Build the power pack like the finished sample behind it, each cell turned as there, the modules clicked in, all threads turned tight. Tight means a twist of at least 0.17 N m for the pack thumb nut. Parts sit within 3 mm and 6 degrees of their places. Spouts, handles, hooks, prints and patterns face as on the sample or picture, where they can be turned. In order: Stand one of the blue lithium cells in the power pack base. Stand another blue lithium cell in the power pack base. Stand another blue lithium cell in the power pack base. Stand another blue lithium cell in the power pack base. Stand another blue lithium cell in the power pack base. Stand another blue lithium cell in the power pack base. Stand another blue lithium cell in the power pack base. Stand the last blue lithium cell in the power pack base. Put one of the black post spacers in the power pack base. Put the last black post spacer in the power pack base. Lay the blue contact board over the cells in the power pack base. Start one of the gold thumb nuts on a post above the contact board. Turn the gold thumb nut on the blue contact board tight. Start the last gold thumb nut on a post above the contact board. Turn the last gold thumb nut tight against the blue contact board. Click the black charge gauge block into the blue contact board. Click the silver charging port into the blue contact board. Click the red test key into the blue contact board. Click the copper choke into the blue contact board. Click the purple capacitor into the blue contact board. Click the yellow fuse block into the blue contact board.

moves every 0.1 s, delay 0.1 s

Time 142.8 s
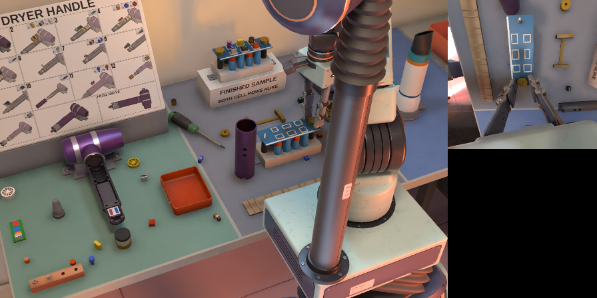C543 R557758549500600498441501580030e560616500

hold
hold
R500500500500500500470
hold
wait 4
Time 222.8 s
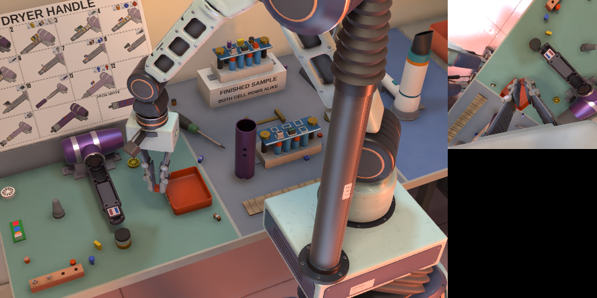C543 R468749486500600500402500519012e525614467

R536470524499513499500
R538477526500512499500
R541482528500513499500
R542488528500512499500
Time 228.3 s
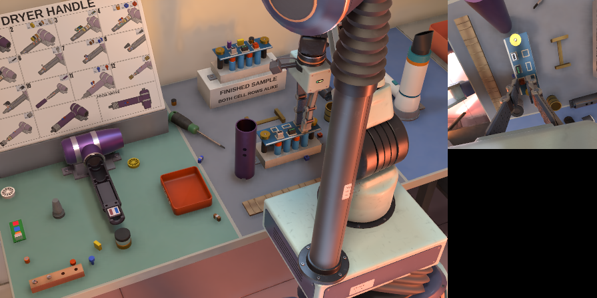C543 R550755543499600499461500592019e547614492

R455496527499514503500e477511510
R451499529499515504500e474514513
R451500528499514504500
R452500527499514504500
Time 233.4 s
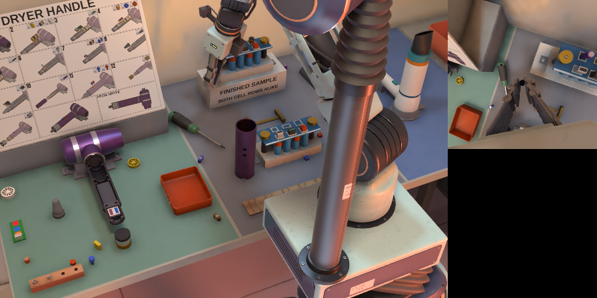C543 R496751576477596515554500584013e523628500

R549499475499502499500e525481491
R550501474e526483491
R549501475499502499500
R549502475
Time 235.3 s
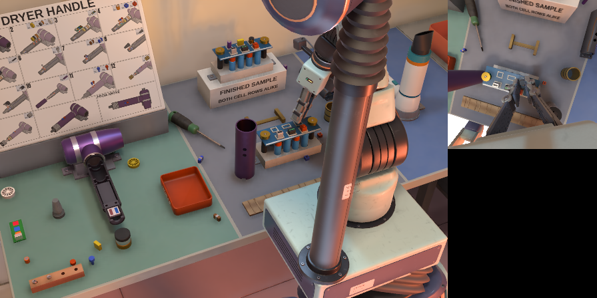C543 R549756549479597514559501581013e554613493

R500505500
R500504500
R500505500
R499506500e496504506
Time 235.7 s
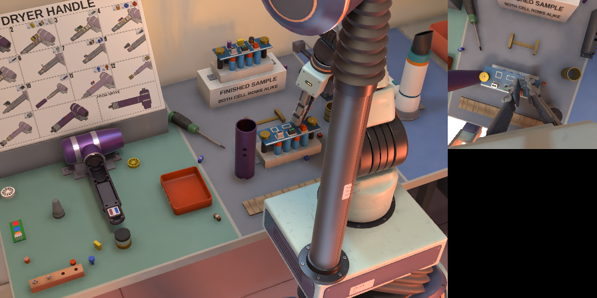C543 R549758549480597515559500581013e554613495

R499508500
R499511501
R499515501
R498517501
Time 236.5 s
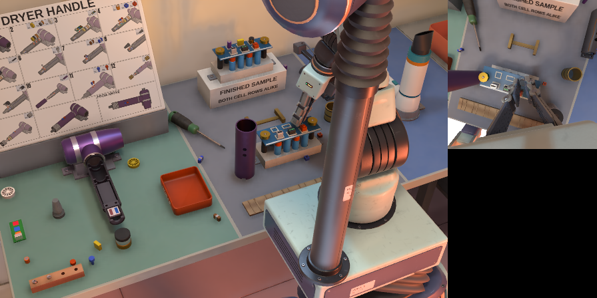C543 R549758549479596516559500580013e554614496

R500501500
R500499500
hold
hold
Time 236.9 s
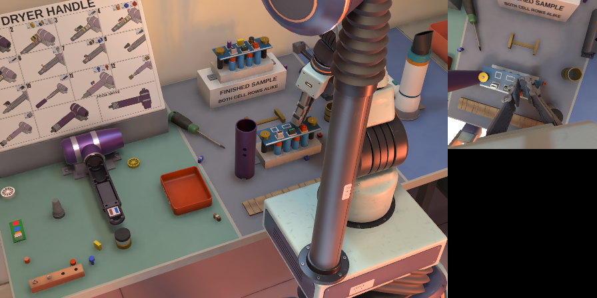C543 R549758549479597515559500581013e553614495

R500499500500500500510
R500499500499500500507
hold
hold
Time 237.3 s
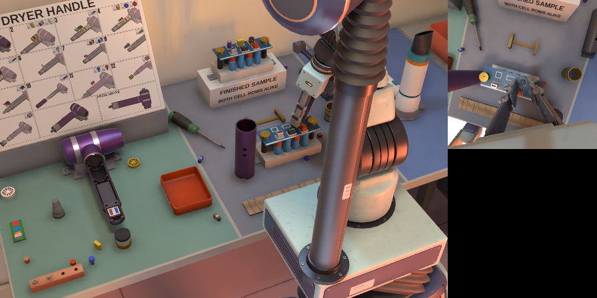C543 R549758549479597515559501581021e553614495

R500499500
R500491501
R500483507500501500500
R499485526500504500500
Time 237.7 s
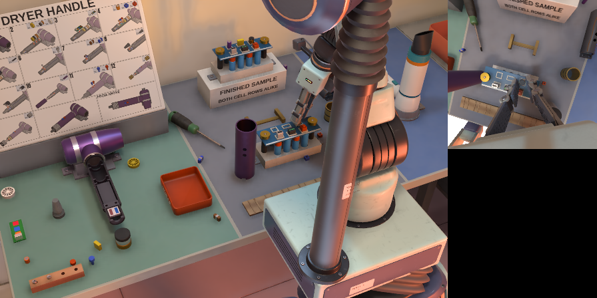C543 R549755549479597514559501580020e553613494

R499493545500506500500
R499498555500507500500
R499499555500508500500
R499500554501508500500e485523528
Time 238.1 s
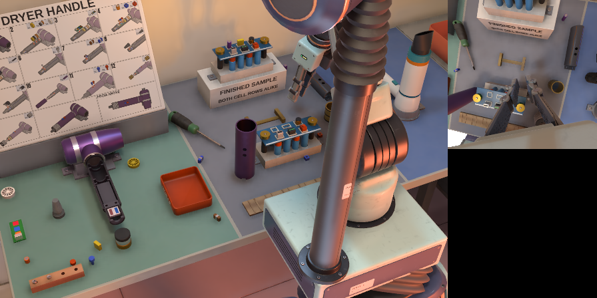C543 R548752569481597516567501575020e549617499

R499501554501507500500e486525528
R499501555501507500500e489526528
R499501555501508500500e492529528
R499503555501508501500e494531528
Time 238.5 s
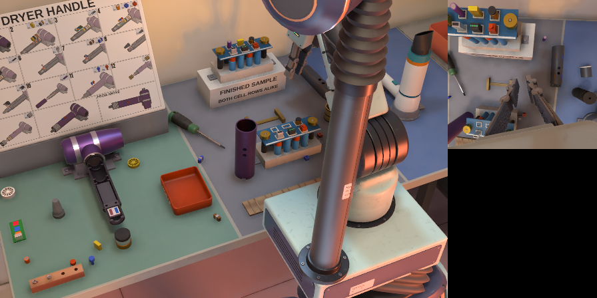C543 R548752593483597517575501567020e542628512

R499506554502507501500e496534529
R500510554502507500500
R499515552501507500500
R499523547501508501500
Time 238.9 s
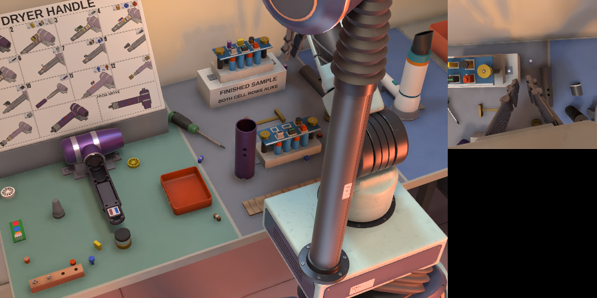C543 R548756616485597519581501558020e540644525

R499530537502507501500
R499528522502505500500
R500522510502503500500
R500514503
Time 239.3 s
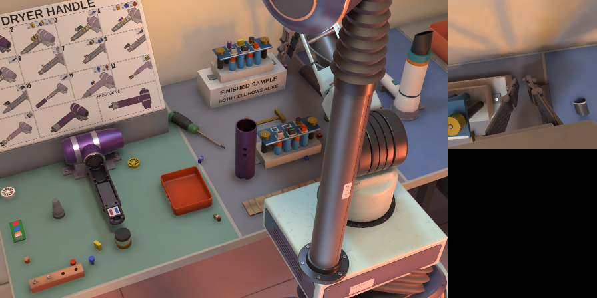C543 R547768629487597520586501551020e542662535

R501507501
hold
R500501500
hold
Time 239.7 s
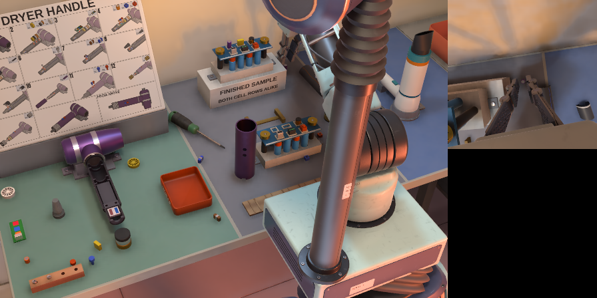C543 R547770630487597522587501550020e543665536

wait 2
R500507499500501500503
R500513499501501500500
R500515499
R500511500
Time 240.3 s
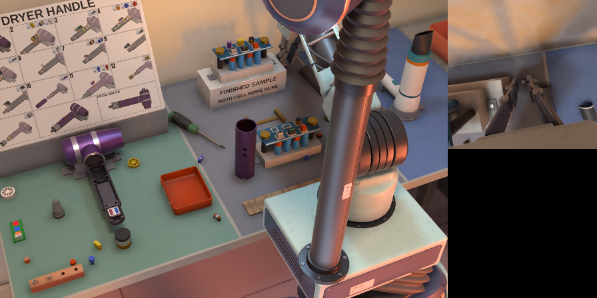C543 R547773630487597522587500549023e542666536

R500506500
R500502500
hold
hold
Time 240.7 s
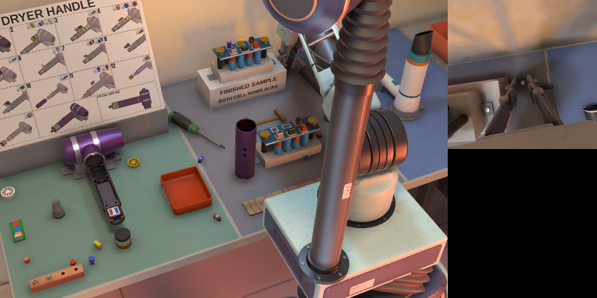C543 R547776629487597523587500549023e543667537

R500500500500500499477
hold
hold
hold
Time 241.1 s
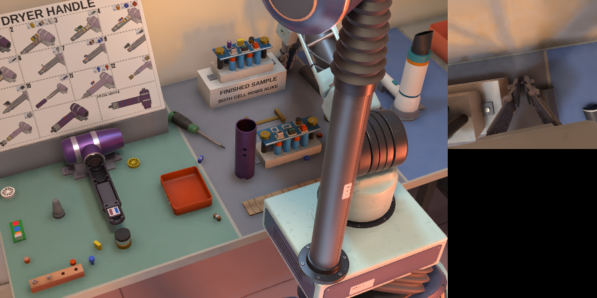C543 R547776629488597523587500549011e542667537

hold
hold
R500498500
R500488500
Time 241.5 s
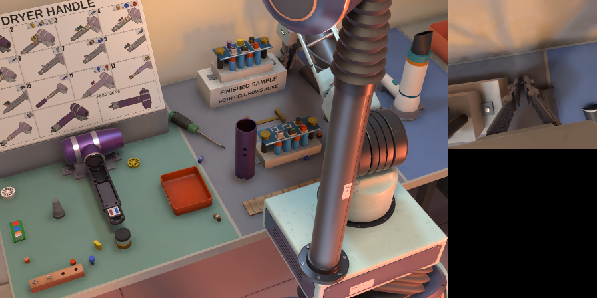C543 R547776629488597523587500549010e542667537

R500476500e497488495
R499460498500503501500e493479490
R499451494499507501500
R499446488499508500500
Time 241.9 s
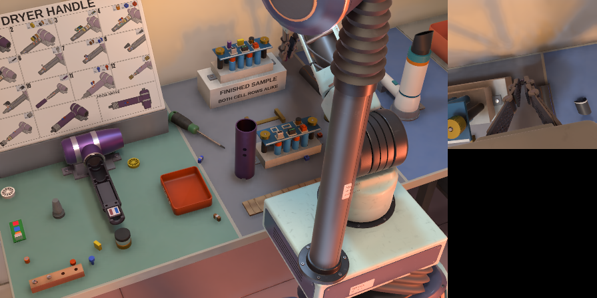C543 R547764629488596523589500546010e541661534

R498449481499508499500
R496453473500508500500
R494458466500508500500
R493466458499508500500
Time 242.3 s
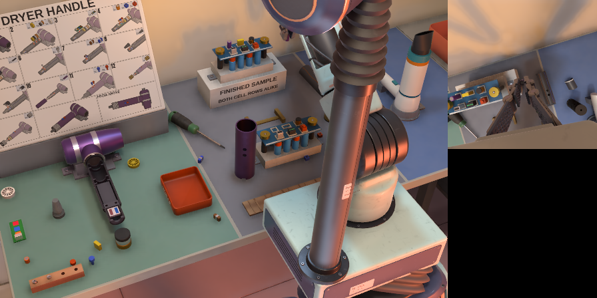C543 R546742620491596525594500535010e536644523

R492473453498509500500e485464458
R492482449498508500500e486469457
R492489448499508500500
R492494445499508500500
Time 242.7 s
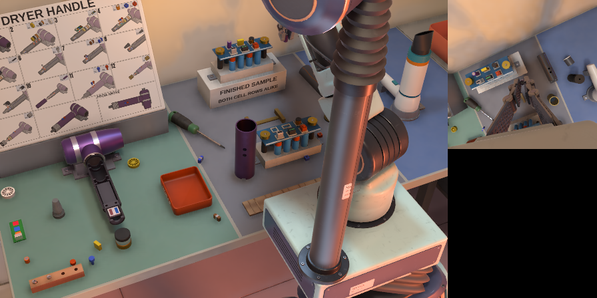C543 R542731599493596526597500524010e531628505

R491498445498508499500
R490502444498508499500
R491505445499508500500
R491509445499508500500e502485460
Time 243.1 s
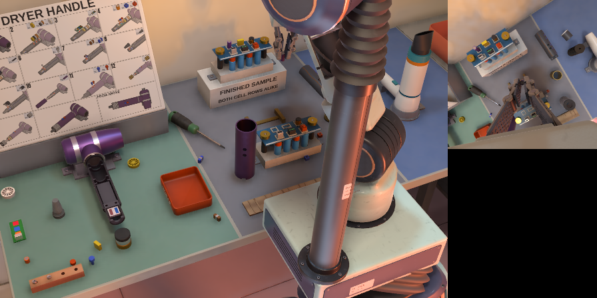C543 R538730575497597526599500512010e530616485

R491513446499508500500e500490463
R491519450499508500500
R492525454499508500500
R494534463499508500500
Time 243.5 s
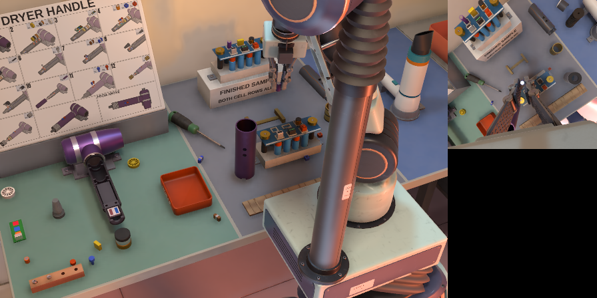C543 R535737552500596526600500499010e532611469

R495540473499508500500
R498535485499506499500
R500525494499503500500
R500514498
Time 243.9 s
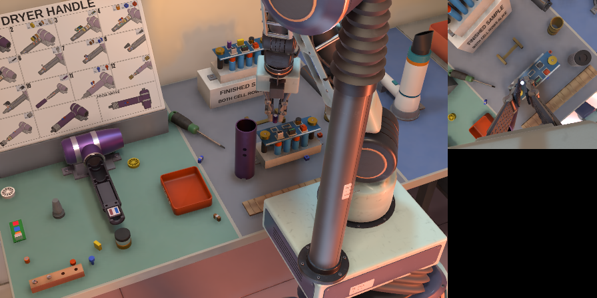C543 R533752542504597525599499489010e526613470

R500506500
R500502500
hold
hold
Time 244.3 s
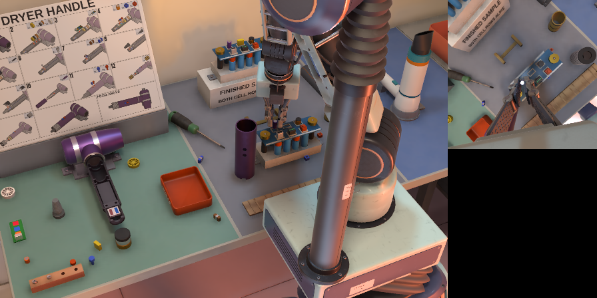C543 R533755542503597525599500489010e526614474

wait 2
R500502501
R500504501500500499500
R500505501
R500505500
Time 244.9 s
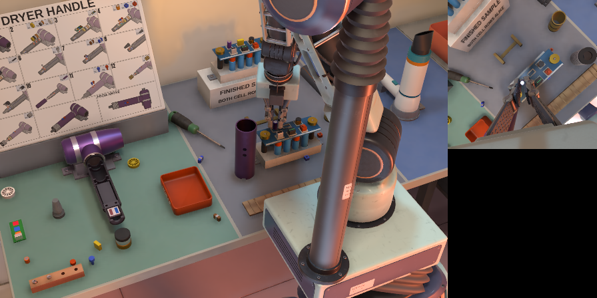C543 R533756542504597525599499489010e526615475

R500505500
R500506501
R500507501
R500511502
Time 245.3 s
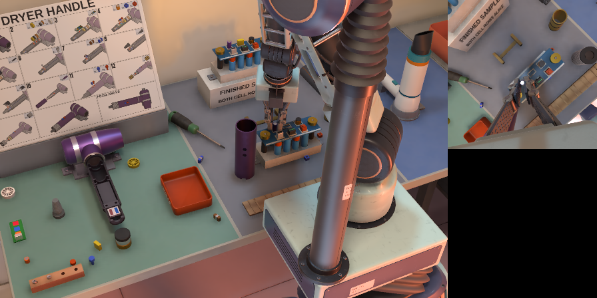C543 R533757542504597525599499489010e526616477

R501514502
R501517502
hold
hold
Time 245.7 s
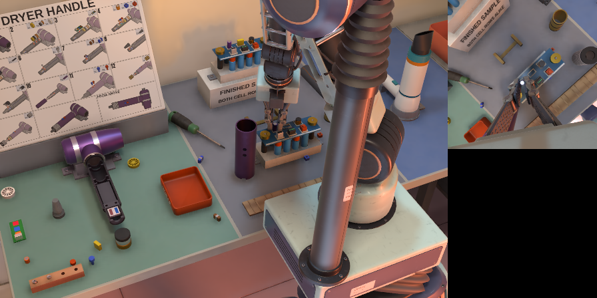C543 R533757542503596526599500489010e527615478

R500510501
R500504500
R500501500
R500500500
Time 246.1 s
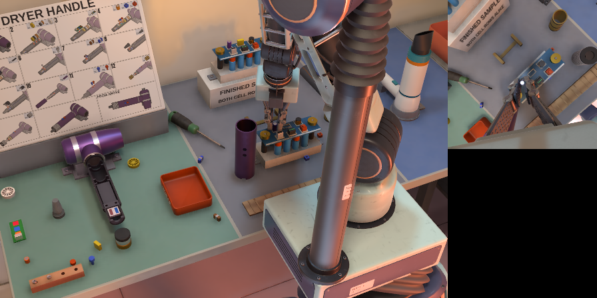C543 R533757542504597525599499489010e526615477

R500499500
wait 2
R500499500500500500510
R500499500500500500507
hold
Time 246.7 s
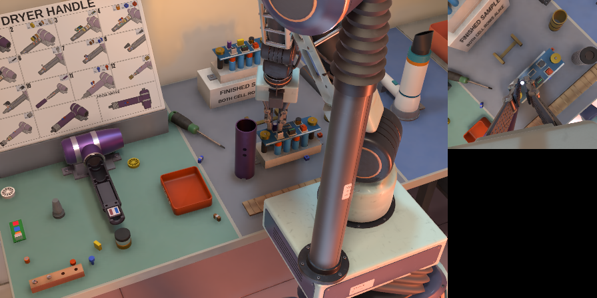C543 R533757542504597526599499489014e526615477

hold
hold
Re508497505
Re515495508
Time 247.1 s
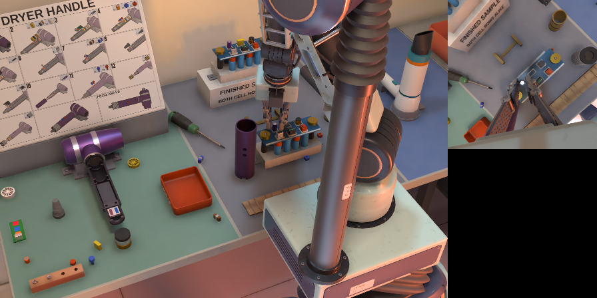C543 R533757542504597525599499489017e526615476

Re515496508
Re513497507
Re512497506
hold
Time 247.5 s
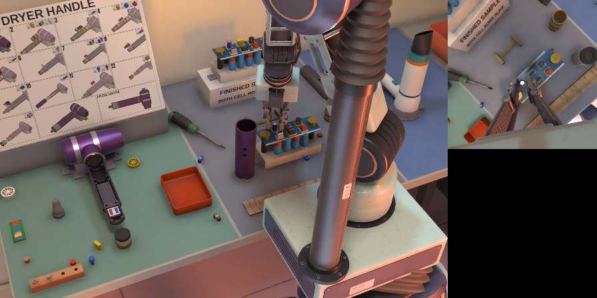C543 R533757542504597525599499489017e532613479

Re511498505
R499498500
R500489500500499501500e515493495
R498478499499496501500e521488485
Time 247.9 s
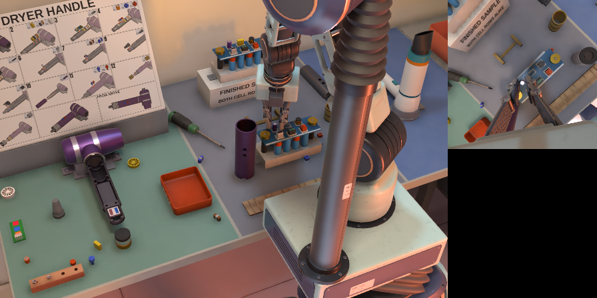C543 R533756542504597525599499489017e536612481

R497468496498490500500e528485477
R492462493498484500500
R485463489498481500500
R479468485498481500500
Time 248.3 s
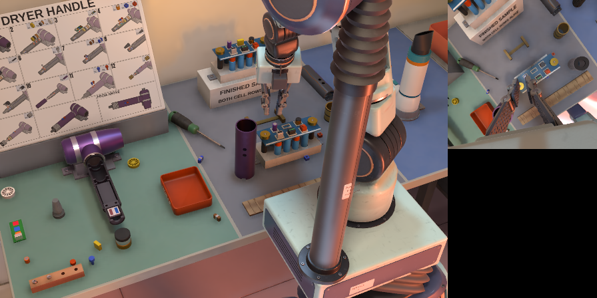C543 R531741540499597524600500506017e548606472

R473473481498481499500
R471478478498481499500
R469482476498480500500
R468486476498481500500
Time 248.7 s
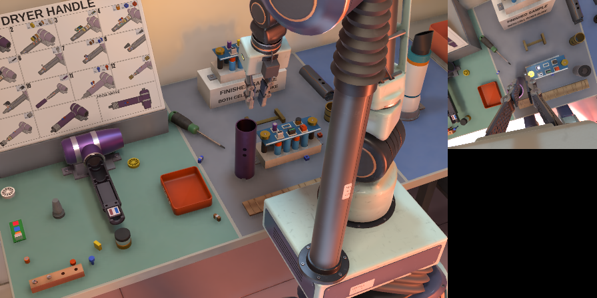C543 R519730531493598520594499535017e559603462

R467489475498481499500
R466491475498481499500
R467493474498481499500
R467495474497481499500
